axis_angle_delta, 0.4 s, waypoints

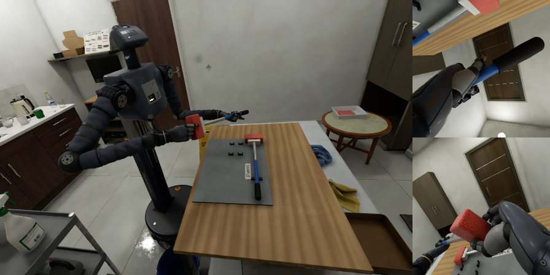R 423 -137 1159, 30 91 -29, 91 -19 36, 24, tips 17 19 124, 15 71 125, 6 45 63, -10 42 56, -22 41 51. L 577 227 1092, 77 23 59, -63 31 71, 0, tips 64 -97 79, 22 -39 61, 6 -39 53, -12 -37 47, -28 -40 61. Base. Camera 839 -858 1583, -38 77 -51, 92 36 -14

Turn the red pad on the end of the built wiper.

right position: 0.0 0.0 0.0; rotation: -0.51 -0.79 -0.35 0.2; gripper: 2.5; thumb: 0.0 -0.2 0.0; index: 0.0 0.2 0.0; middle: 0.0 0.0 0.0; ring: 0.0 0.0 0.0; little: 0.1 0.0 0.0
left position: 0.0 0.0 0.0; rotation: -0.92 0.39 0.05 1.7; thumb: 0.0 0.1 0.1; index: 0.0 -0.2 -0.4; middle: -0.1 -0.5 0.0; ring: -0.1 -0.3 -0.1; little: 0.0 -0.2 -0.2
base: 0.0 0.0 0.0
